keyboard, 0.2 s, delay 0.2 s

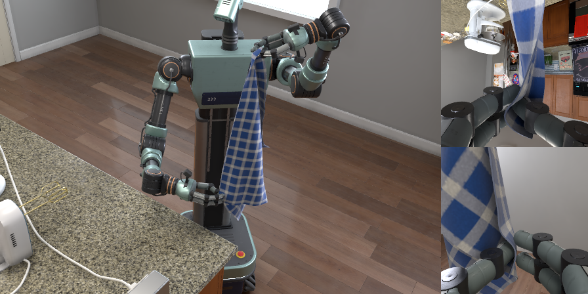R 52 997 1165, 98 7 -19, -19 -1 -98, 0, tips 0 -8 147, 12 8 148, -12 8 148. L 135 504 1224, -92 34 -20, 22 0 -98, 0, tips 0 7 145, 12 -1 147, -12 -3 147. Camera 2061, 3 56 83, 100 -6 0

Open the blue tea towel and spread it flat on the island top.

R> d1 w1
